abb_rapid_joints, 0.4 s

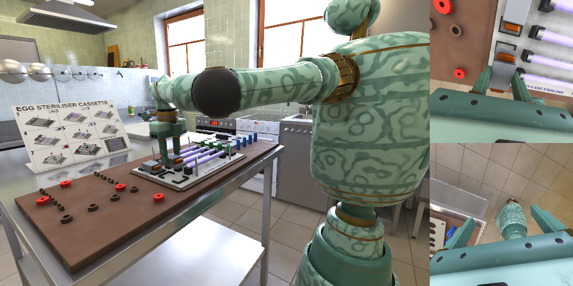R joints 140 68 -126 109 -109 109 -136, 426 -376 212, -1 0 -100, -69 -72 0, 110. L joints 69 81 -62 99 122 -111 -117, 417 489 104, 0 0 -100, 17 -98 0, 40. Torso joints 339. Base. Camera -158 823 323, 71 -65 -26, -68 -73 -3
T_ROB_R: MoveAbsJ [139.7,67.9,-126.2,108.6,-109.1,108.9,-135.6], vmax, fine, tool0;
T_ROB_R: g_MoveTo 110.0;
T_ROB_L: MoveAbsJ [69.0,81.3,-62.3,99.4,122.1,-110.7,-117.1], vmax, fine, tool0;
T_ROB_L: g_MoveTo 39.6;
Set_torso [338.7];
Set_base [0.0,0.0,0.0];

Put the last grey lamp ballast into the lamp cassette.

T_ROB_R: MoveAbsJ [139.7,68.0,-126.2,108.6,-109.2,108.9,-135.6], vmax, fine, tool0;
T_ROB_L: MoveAbsJ [64.7,80.8,-63.4,99.0,117.0,-103.6,-120.4], vmax, fine, tool0;
T_ROB_L: g_MoveTo 29.5;
